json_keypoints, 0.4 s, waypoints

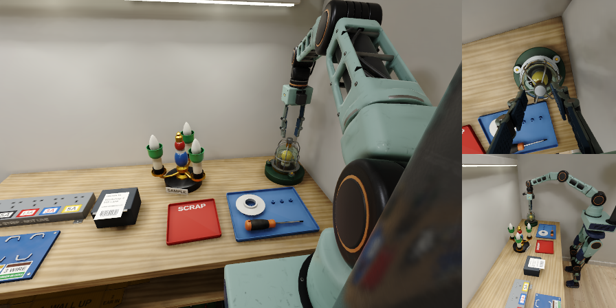R 679 -175 211, 0 -1 -100, 3 -100 1, 47. Base. Camera -87 187 580, 85 -13 -51, -14 -99 2
{"arm": {"points": [678.6, -174.1, 331.2, 677.8, -141.2, 211.0, 679.5, -208.4, 211.4]}, "base": [0.0, 0.0, 0.000]}

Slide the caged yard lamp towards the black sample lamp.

{"arm": {"points": [675.8, -176.4, 310.2, 675.7, -142.7, 190.2, 676.8, -209.9, 190.2]}, "base": [0.0, 0.1, 0.000]}
